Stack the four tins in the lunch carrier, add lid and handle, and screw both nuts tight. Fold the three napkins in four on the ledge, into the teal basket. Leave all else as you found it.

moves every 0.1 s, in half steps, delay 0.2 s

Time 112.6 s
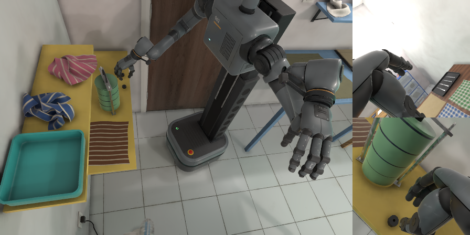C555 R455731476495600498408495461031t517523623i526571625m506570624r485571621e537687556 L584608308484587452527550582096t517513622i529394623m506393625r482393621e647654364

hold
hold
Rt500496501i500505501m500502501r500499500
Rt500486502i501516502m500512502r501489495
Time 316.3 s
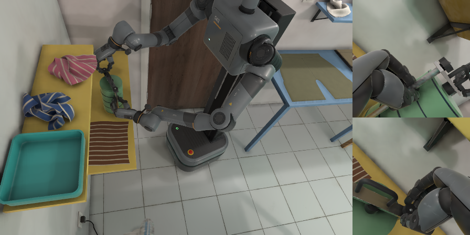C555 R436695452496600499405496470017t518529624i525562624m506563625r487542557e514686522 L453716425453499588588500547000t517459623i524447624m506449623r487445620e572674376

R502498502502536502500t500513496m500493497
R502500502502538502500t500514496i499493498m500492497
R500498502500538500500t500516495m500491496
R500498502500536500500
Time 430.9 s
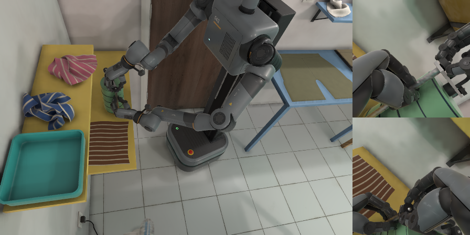C555 R453695424495600498404495471014t520529623i525562624m506558624r486543556e514686506 L453716425453500588588500547000t517459623i524447624m506450624r487445621e572674375

R502498500500520500500e491492493
R504498500500520500500
R504498502500520500500
R502500502500514500500
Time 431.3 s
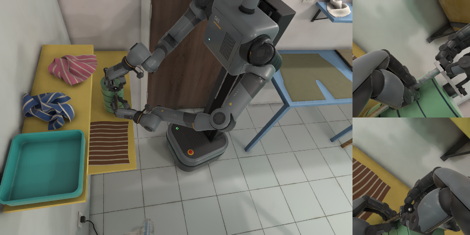C555 R453695424495600499401495484015t518529623i525562624m506559624r486543556e513684505 L453716425453499588588500547000t517459623i524447624m506450624r487445621e572674376

hold
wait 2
R502498504 L500500500
R499500506 L500500504
R499500508 L497500506
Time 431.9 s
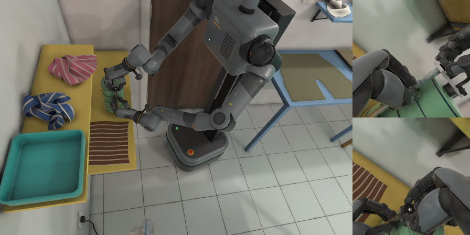C555 R453695424495600499401495489015t517529623i525562624m506559624r486543556e513684503 L453716425453499588588500547000t517459623i524447624m506450624r487445621e571674376

R499500510 L497500508
R497500512 L495500510
R495502514 L495502512
R492504515 L492502515
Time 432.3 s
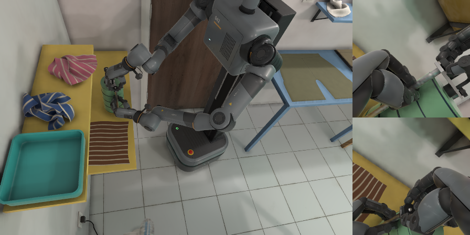C555 R453695425495600499401494489015t517529623i525562624m506559624r486543556e513684504 L453716425453499588588500547000t517459623i524447624m506450624r487445621e571675376

R492504517 L492504519
R492506519 L490506521
R490508519 L490508523
R488510521 L489508527
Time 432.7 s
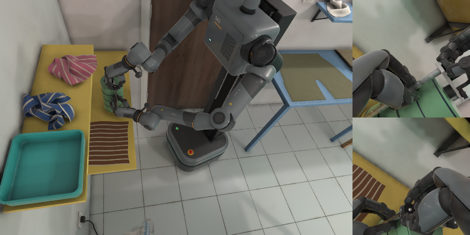C555 R452694426494600498401494488015t518529623i525562624m506559624r486543556e513684505 L452715426453499588588501547000t517459623i524447624m506450624r487445620e571675377

R488508521 L487508527
R490508521t505526490i499486495 L489508525
R490508519 L489508525
R490508519 L490508523
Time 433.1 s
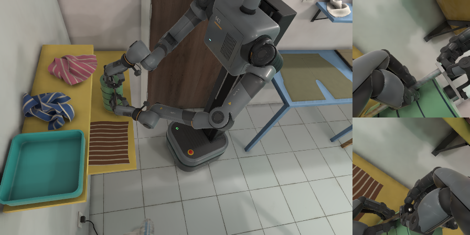C555 R451694429494600498401494489015t518529623i525562624m506559624r486543556e513685507 L451715429453500588588501547000t517459623i524447625m506449624r487445620e569675379

R490508517 L490508521
R490508517 L490508521
R492508515 L492508519
R492508515 L492508519
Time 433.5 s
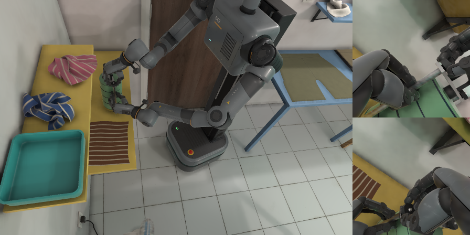C555 R449694431494600498401494489015t517529623i525562624m506559624r486543556e513685509 L449715431453500588588501547000t517459623i524447625m506449624r487445620e568676381

R492506515 L492506519
R492506515 L492506519
R492506515 L492506517t504476489r500504498
R493506513 L492506517
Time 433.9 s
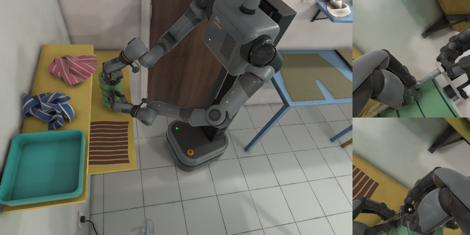C555 R449694433494600499401494489015t517529623i525562624m506559624r486543556e513685510 L449715433453499589589501547000t517459623i524447625m506449624r487445620e567676382

R495506514 L492504515
hold
hold
R497504506 L497504508
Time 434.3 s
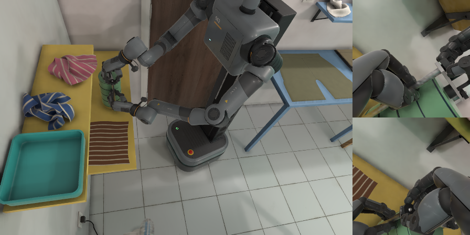C555 R448694434494600499401494489015t517529623i525562624m506559624r486543556e513685511 L448715435453500589589501547000t517459623i524447625m506449624r487445621e567677383

hold
Rt504520494i499490496m500488494 Lt503481492i499515493m500499501r500503499
Rt502507498i500496499m500496498 Lt501494498i500505498r500501500
Rt500499500i500501500m500501500 Lt500501500i500499500m500499500r500499500
Rt500499500i500501500m500501500 Lt500502500i500499500
Rt500499500i500501500m500502500 Lt500502500i500499500m500497500r500498499
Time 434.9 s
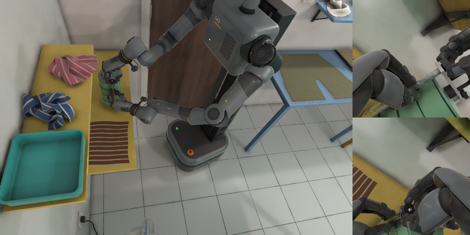C555 R448695435494600499401494489017t517528623i525562624m506559624r486543556e513685511 L448715435453499588588500547000t517459623i524446625m506449624r487444621e567677383

Rt500498500i500501500m500502500 Lt500503500i500498499m500496500r500497500
Rt500495500i500504500m500507500r500499502 Lt499507500i501495499m500492500r499494500
Rt500491500i501511499m500513500r500499505 Lt499515501i501489500m500487501r499491500
Rt500493500m500512500r500499505 Lt499523501i501485501m500482501r499489500
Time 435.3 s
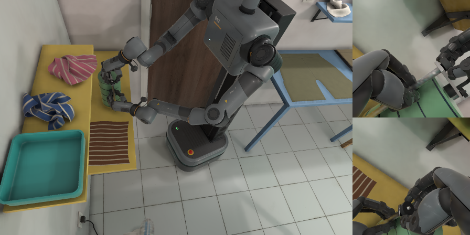C555 R447695435495600499401495490022t517526623i525566625m506562624r486543556e513685511 L447716435453499588588500547000t518460623i524444624m506446623r486441621e567677383

Rt500496500i501506500r500499505 Lt500525500i501487501r499487500
Ri500501500r500499505 Lt500521499i501492500m500492500r499492500
Rt500501500r500499505 Lt500513499m500497500
Ri500499500 Lt500504500
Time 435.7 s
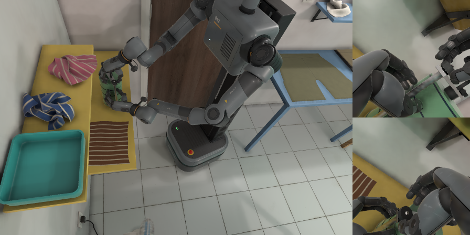C555 R447695435495600499401495490041t517518623i526576624m506574624r487541562e513685511 L447716436453500588588500547039t517484623i526428625m506428624r485428621e567677384

Lt500492501
Lt500489501
hold
Rt500502500 Lt500497500i500502500m500501500r500502500
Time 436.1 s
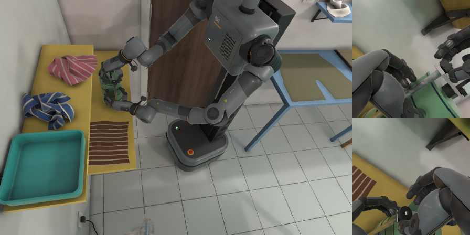C555 R447695435495600499401495490040t517518623i526575624m506575624r487540566e513685511 L447716436453500588588500547045t517488623i526426625m506426624r485426621e567677384

Lt500495500i500504500m500502500r501506500
hold
hold
hold
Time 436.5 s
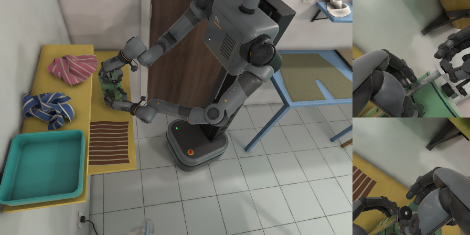C555 R447695435495600499401495490040t517518623i526575624m506575624r487540566e513685511 L447716436453500588588500547038t517483624i526429625m506427625r485429621e567677384

hold
hold
hold
R498502502 L500500504t500500499i500499500
Rt500500501 Lt500502500i500498500m500500499
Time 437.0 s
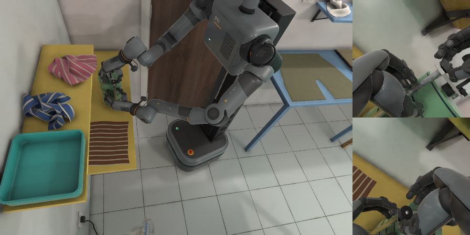C555 R447695435495600499401495490039t517519623i526575624m506575624r487540566e513685511 L447716436453500588588500547035t517481624i526430625m506427625r486432621e567677384

hold
Lt500503500i500498500
Rt500500499 Lm500500501
L500500500
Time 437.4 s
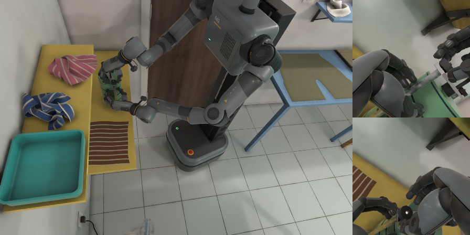C555 R447695435495600499401495490040t517519624i526575624m506575624r487540566e513685511 L447716436453500588588500547039t517483623i526428625m506427624r486432621e567677384

R500496500 L503500494t500498500i500501500
R502494500 L505498490t500496500i500499500r499494500
R504492500 L507498489t500497500
R504492500 L508500485
R502488500 L515500471
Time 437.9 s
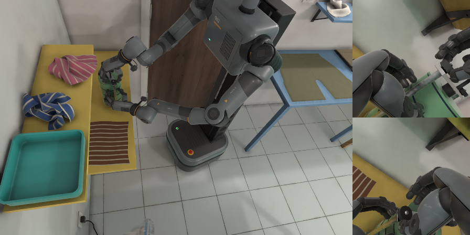C555 R447695435495600499401495490040t517519623i526575624m506575624r487540566e513685511 L448716435453500588588500547038t517481623i526427625m506427625r485429621e568677383

R502486498 L520500458
R502480498 L525500450
R504476498 L527498452498500500500
R514482499 L531496467488500495500
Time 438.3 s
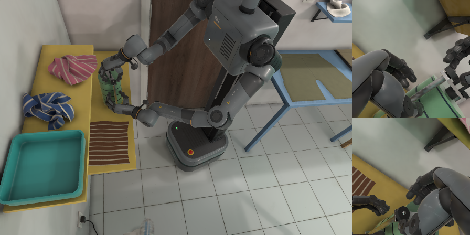C555 R448692436495600499401495490040t517519623i526575624m506575624r487540566e513685510 L451716429453500588588500547038t517481623i526426625m506427625r485426621e570676379

R522492500e500500504 L536494481477500490500
R526498501 L541490492473500487500
R528496501 L543486496473502487500
R528498501 L543488492471502487500
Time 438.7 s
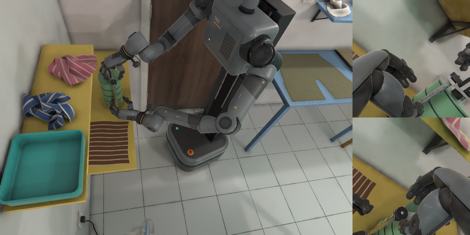C555 R451689435495600499401495490040t517519623i526575624m506575624r487540566e512685510 L458716422453512587588500548038t517481623i526426625m506427625r485426621e584678372

R530498505 L544492486469500487500
R531502509 L542494482469498487500
R531504511 L540490486471500487500
R531504511 L537490490471500485500
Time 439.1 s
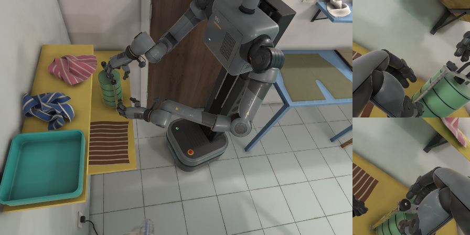C555 R457688436495600499401494490040t517519623i526575624m506575624r487540566e515687511 L468714420455535582588501547038t517481623i526426625m506427625r485426621e601691385

R533504513 L539492490471500485500
R533502513 L539492494471500487500
R533504513 L539492494471500487500
R533508515502496498500 L539492492471500485500
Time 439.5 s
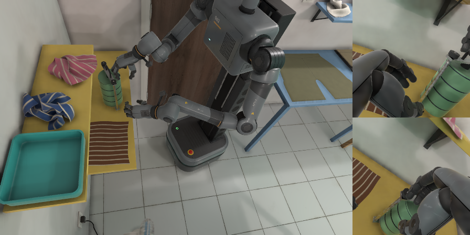C555 R464689439495600499401495490040t517519623i526575624m506575624r487540566e519689514 L477713417460557572588502547038t517481623i526426625m506427625r485426621e608693387

R530516517502492498500 L539492492471500485500
R528520521500490500500 L539492494471500487500
R526524523500488500500 L539492494471500487500
R526526523500486498500 L541494494469500485500
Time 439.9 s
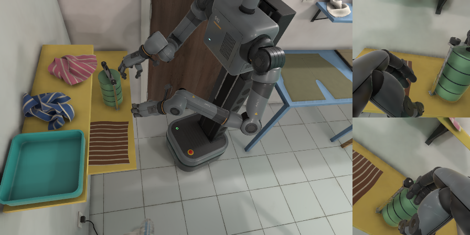C555 R471691442495600499401495486040t517519623i526575624m506575624r487540566e523692520 L485712415467574558588503547038t517481623i526426625m506427625r485426621e612692386

R524528522500484498500 L539494494469500485500
R524528522500484500500e523502553 L539494494471502485500
R524528522500486500500 L539494492471502485500
R526528523500486500500 L539494494471500485500
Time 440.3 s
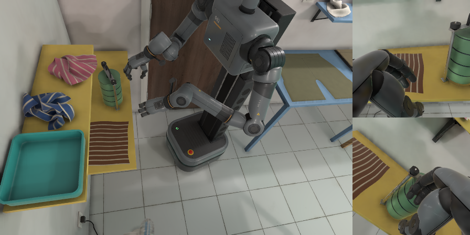C555 R476697447496600499403495475040t517519623i526575624m506575624r487540566e529693530 L494711413475588540588504547038t517481623i526426625m506427625r485426621e614690384

R526526523500484500500 L539494494471500485500
R526526523500484498500 L539494494471500485500
R524528522500486498500 L537494494471500485500
R524528522500486500500 L537494494471500485500
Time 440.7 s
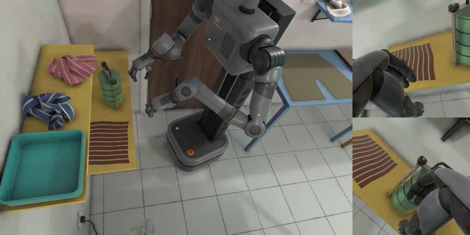C555 R481703452496600498407495465040t517519623i526575624m506575624r487540566e535693540 L503710410485597519589504546038t517481623i526426625m506427625r485426621e614689381

R524526522500486500500 L537496494471500485500
R517516516500490500500 L524498496481500490500
hold
L500500500
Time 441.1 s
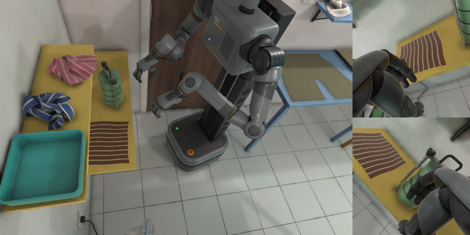C555 R487709457496600498411496455040t517519623i526575624m506575624r487540566e540691549 L511709408495600499589505546038t517481623i526426625m506427625r485426621e613688379

hold
hold
hold
B500500502
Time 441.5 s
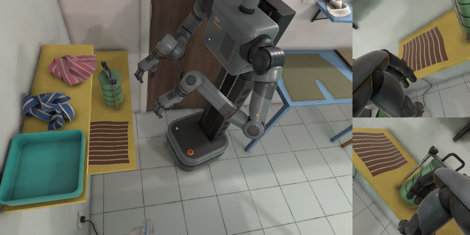C555 R487709457496600498411496454040t517519623i526575624m506575624r487540566e540691549 L512709408496600498589504545038t517481623i526426625m506427625r485426621e612688379

B500500508
B500500517
B500500528
R502500498 L502500498 B500500538
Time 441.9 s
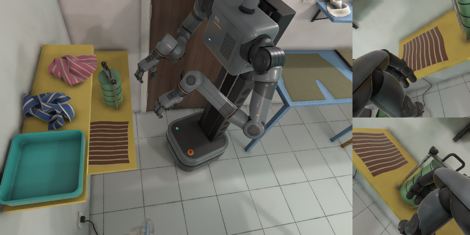C555 R487709457496600498411496454040t517519623i526575624m506575624r487540566e539691549 L512709408496600498589504546038t517481623i526426625m506427625r485426621e613688380

B500500547
R500500498 L502500498 B500500554
R500500498 B500500561
B500500567
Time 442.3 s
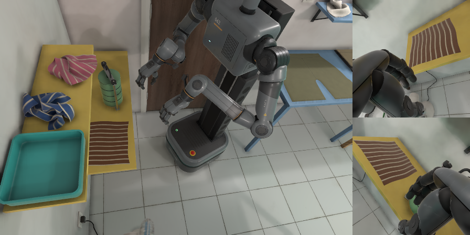C555 R490709443496600497418496443040t517519623i526575624m506575624r487540566e530691539 L522709397496600498582504557038t517481623i526426625m506427625r485426621e627688383

B500500573
B500500576
B500500580
B500500582
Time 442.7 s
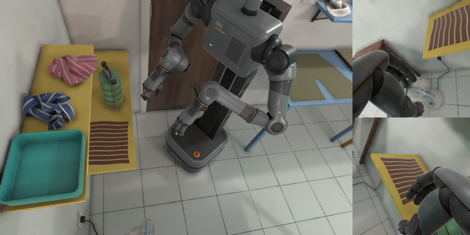C555 R500709421497600497431496428040t517519623i526575624m506575624r487540566e518691523 L539709383497600497569504572038t517481623i526426625m506427625r485426621e647688391

B500500583
L502500500 B500500583
B500500580
B500500578
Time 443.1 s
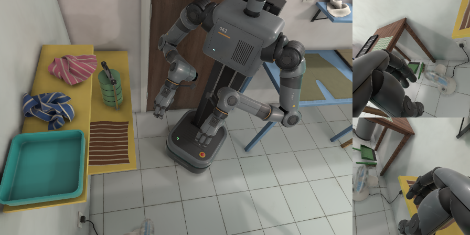C555 R514709402498600496448496415040t517519623i526575624m506575624r487540566e511691508 L561709373498600496552504585038t517481623i526426625m506427625r485426621e662688401

B500500574
B500500568
B500500562
L498498500 B500500555
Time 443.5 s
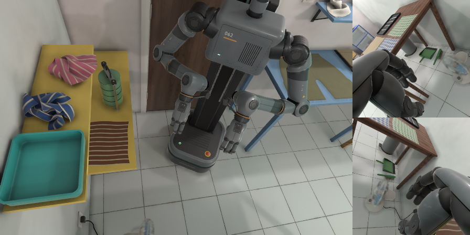C555 R536709382499600496471496404040t517519623i526575624m506575624r487540566e506691482 L589709367498600496529504596038t517481623i526426625m506427625r485426621e681688422

B500500548
L498500500 B500500538
B500500529
B500500519
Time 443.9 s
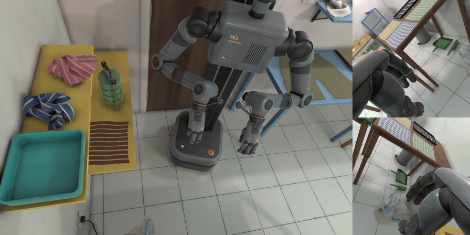C555 R552709374499600496487496401040t517519623i526575624m506575624r487540566e506691469 L607709366499600496513504599038t517481623i526426625m506427625r485426621e688688434

R498500502 B500500510
L498500500 B503500502
B511500497
R498500498 B523500494
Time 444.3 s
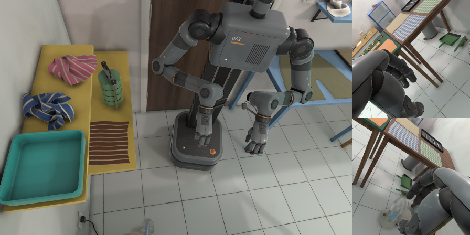C555 R557709372500600496492496400040t517519623i526575624m506575624r487540566e507691465 L612709367499600496508504600038t517481623i526426625m506427625r485426621e689688437

R499504494502500500500 B534500493
B544500492
B553499489
B559499487
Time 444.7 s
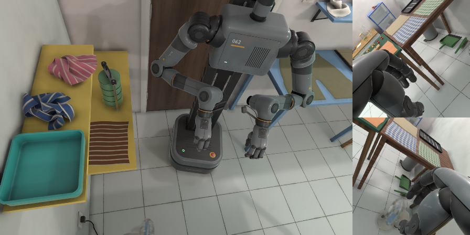C555 R554709362500600496490496401040t517519623i526575624m506575624r487540566e505691453 L609709356499600495510505599038t517481623i526426625m506427625r485426621e687688422

R498500498 B563499488
B566499489
B567499488
B566499489
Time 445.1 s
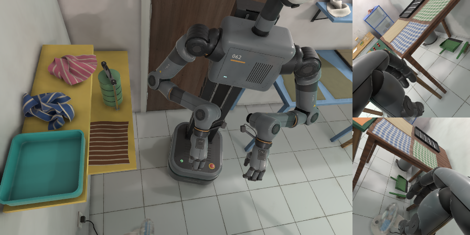C555 R547709337499600496487496401040t517519623i526575624m506575624r487540566e502691430 L602709330499600496513504599038t517481623i526426625m506427625r485426621e682688392

B562499489
B557500490
L500498504 B550500491
B540500492
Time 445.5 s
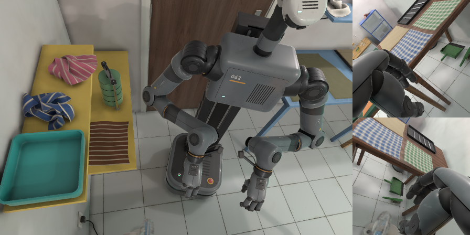C555 R540709311499600496483496401040t517519623i526575624m506575624r487540566e497691407 L594709302499600496517504598038t517481623i526426625m506427625r485426621e676688363

B530500493
B519500497
B508500498
B501500495
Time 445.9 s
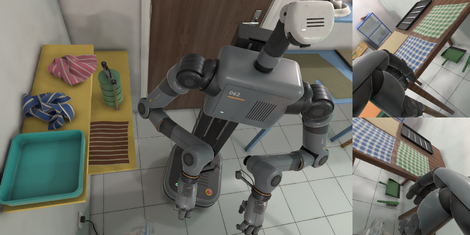C555 R535709296499600496481496402040t517519623i526575624m506575624r487540566e495691395 L589709286499600496519504598038t517481623i526426625m506427625r485426621e673688348

B500500489
B500500479
B500500469
R496502498 L496500498 B500500461
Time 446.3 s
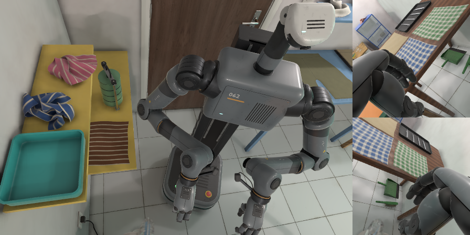C555 R533708297499600496479496402040t517519623i526575624m506575624r487540566e495691397 L587709286499600496521505598038t517481623i526426625m506427625r485426621e671688345

B500500454
B500500448
B500500441
B500500435
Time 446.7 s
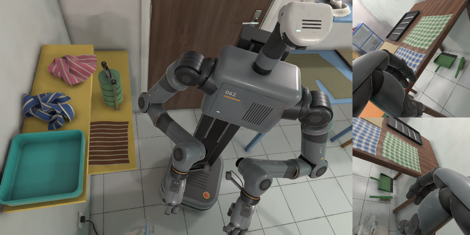C555 R521709304499600496468496405040t517519623i526575624m506575624r487540566e495691409 L573709286498600496532504594038t517481623i526426625m506427625r485426621e664688334

R498500500 L498502500 B500500431
B500500425
B500500421
R500500502 B500500418
